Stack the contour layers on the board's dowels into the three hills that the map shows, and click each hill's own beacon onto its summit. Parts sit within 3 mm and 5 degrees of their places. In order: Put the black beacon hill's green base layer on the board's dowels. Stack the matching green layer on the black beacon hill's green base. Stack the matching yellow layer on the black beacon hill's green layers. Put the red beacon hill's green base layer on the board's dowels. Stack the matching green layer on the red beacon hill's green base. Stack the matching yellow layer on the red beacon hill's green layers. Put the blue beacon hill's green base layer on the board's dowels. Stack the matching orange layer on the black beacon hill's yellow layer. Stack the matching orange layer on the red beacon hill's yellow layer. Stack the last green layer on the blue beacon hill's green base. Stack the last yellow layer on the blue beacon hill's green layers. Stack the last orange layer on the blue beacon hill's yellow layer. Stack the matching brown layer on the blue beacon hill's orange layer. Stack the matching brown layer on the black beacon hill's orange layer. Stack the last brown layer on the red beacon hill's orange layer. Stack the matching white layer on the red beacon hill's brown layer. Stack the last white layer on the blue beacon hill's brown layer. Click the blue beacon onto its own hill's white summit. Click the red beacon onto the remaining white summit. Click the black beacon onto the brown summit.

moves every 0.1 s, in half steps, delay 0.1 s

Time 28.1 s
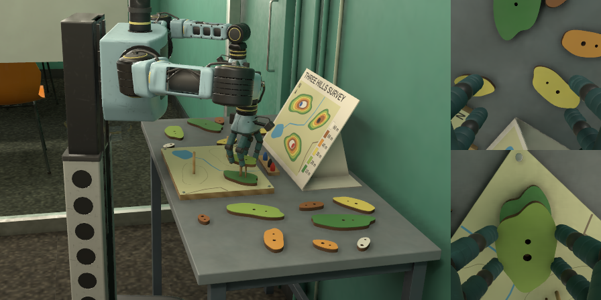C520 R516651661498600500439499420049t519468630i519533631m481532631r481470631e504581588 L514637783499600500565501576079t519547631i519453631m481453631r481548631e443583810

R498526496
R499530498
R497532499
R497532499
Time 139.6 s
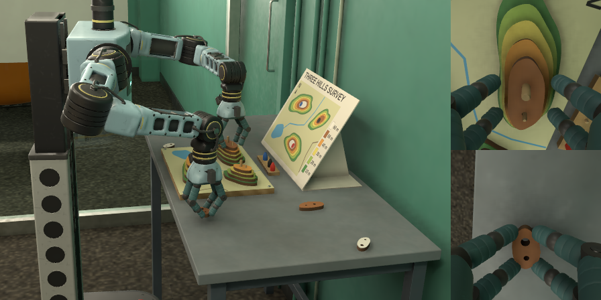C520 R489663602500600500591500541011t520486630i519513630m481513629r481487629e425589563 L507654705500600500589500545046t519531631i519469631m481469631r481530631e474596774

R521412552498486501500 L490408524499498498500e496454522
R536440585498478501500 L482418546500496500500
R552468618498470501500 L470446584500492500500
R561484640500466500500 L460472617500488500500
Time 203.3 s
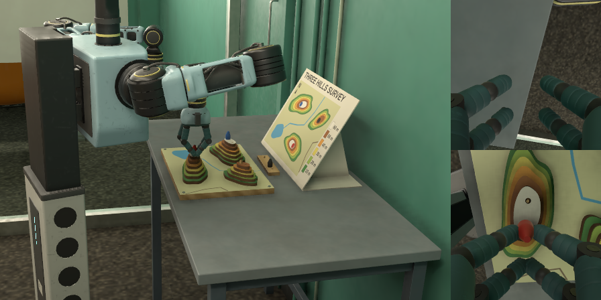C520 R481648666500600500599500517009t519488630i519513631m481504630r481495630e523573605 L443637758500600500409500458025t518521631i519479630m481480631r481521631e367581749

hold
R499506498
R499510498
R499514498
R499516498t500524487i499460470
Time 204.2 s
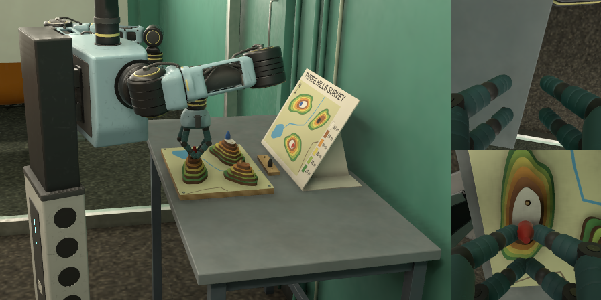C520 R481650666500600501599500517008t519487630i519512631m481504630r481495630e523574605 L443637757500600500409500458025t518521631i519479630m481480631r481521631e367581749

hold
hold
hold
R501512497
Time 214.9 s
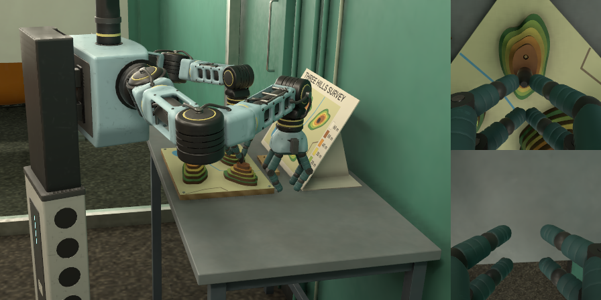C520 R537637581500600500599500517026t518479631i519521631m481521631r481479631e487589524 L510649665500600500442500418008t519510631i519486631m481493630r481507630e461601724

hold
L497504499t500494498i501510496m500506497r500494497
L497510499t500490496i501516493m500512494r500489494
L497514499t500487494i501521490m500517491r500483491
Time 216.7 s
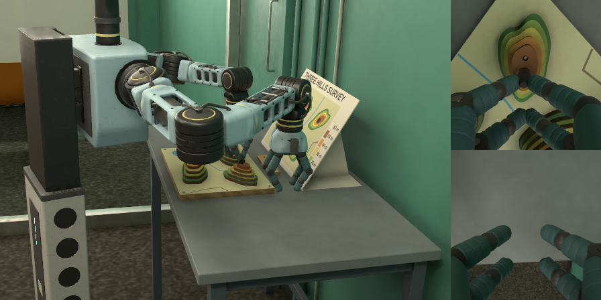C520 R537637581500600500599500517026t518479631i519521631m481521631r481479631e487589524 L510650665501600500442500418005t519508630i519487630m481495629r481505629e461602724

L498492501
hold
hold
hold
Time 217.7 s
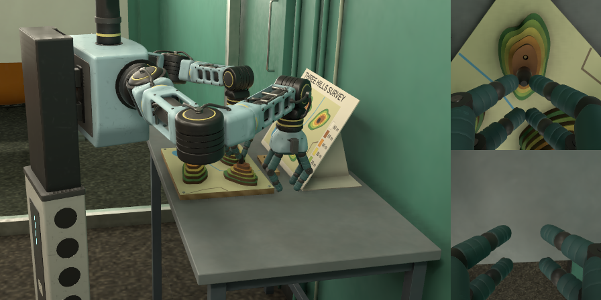C520 R537637581500600500599500517026t518479631i519521631m481521631r481479631e487589524 L510649665500600500442500418010t519511630i519485631m481492630r481507630e461601723

L496442505t500524500i500478500m500473501r500527501e506468503
L491416509t500517500i500485500r500521501
L477402528m500488500r500512500e493444529
L459408554e474440553
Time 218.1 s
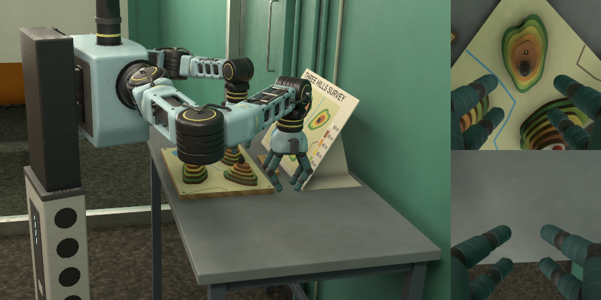C520 R537637581500600500599500517026t518479631i519521631m481521631r481479631e487589524 L510642665500600500442500418055t519536631i519464631m481467631r481532631e462597724

L435434587e445440584
L418462610e417454604
L404486626e395472609
L401496633
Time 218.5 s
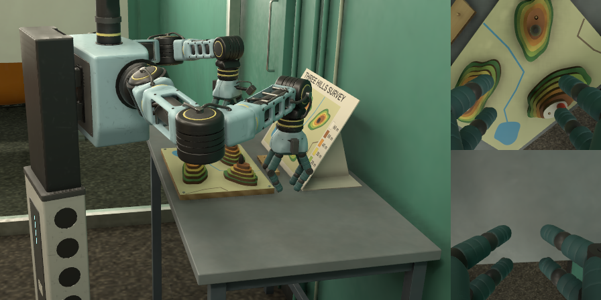C520 R537637581500600500599500517026t518479631i519521631m481521631r481479631e487589524 L502630676501600500442500418060t519538631i519462631m481462631r481538631e454588736

L398500636
L398500636
L398500636
L397502635
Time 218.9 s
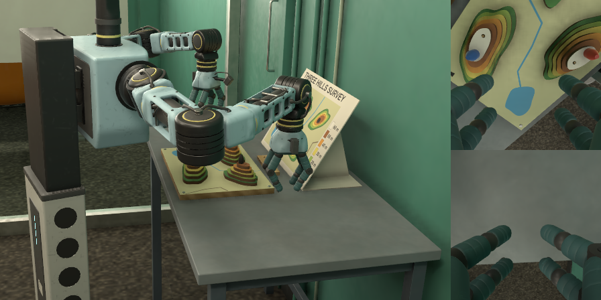C520 R537637581500600500599500517026t518479631i519521631m481521631r481479631e487590524 L487629698501600499442500418060t519538631i519462631m481462631r481538631e433587752

L398500636
L396502635e329486515
L397500637
L397500635
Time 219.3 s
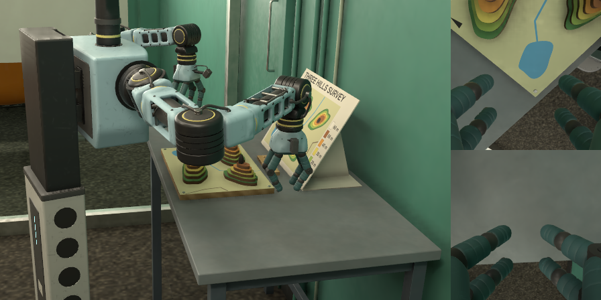C520 R537637581500600500599500517026t518479631i519521631m481521631r481479631e487590524 L471629720501600499442500418060t519538631i519462631m481462631r481538631e406587759

L397500635
L399502634
L406500625
L416500611
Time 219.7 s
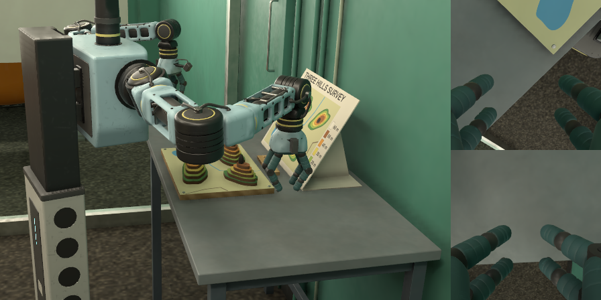C520 R537637581500600500599500517026t518479631i519521631m481521631r481479631e487589524 L455629742501600499442499418060t519538631i519462631m481462631r481538631e380584755

L438500579
L458500550
L479500525503500501500
hold
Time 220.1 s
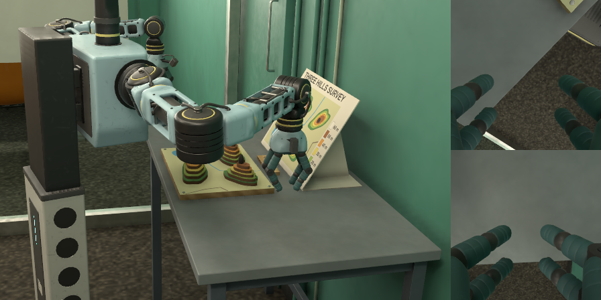C520 R537637581500600500599500517026t518479631i519521631m481521631r481479631e487589524 L444629756500600499442499418060t519538631i519462631m481462631r481538631e368583750

hold
hold
L497500499
hold
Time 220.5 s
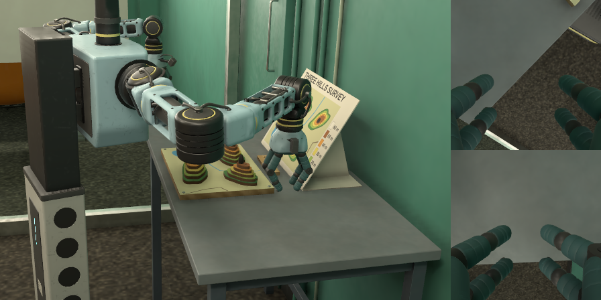C520 R537637581500600500599500517026t518479631i519521631m481521631r481479631e487589524 L443629758500600500442500418060t519538631i519462631m481462631r481538631e368582749

hold
hold
L499500498
hold
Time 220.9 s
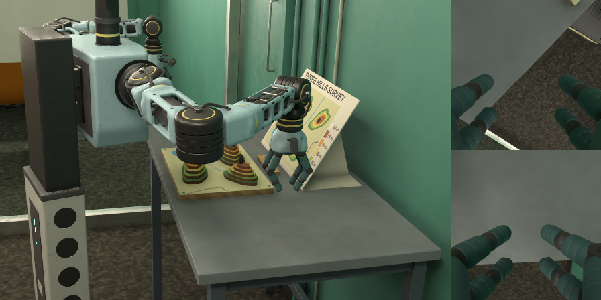C520 R537637581500600500599500517026t518479631i519521631m481521631r481479631e487589524 L443629758500600500442500418060t519538631i519462631m481462631r481538631e367582749

hold
hold
hold
hold
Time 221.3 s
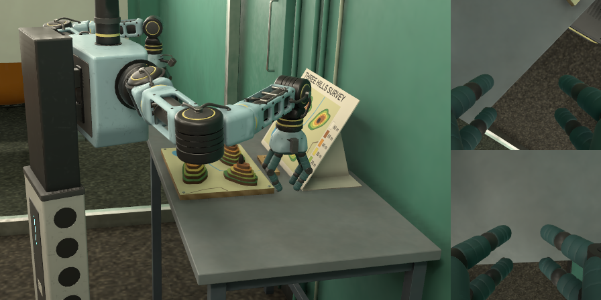C520 R537637581500600500599500517026t518479631i519521631m481521631r481479631e487589524 L443629758500600500442500418060t519538631i519462631m481462631r481538631e368582749

done
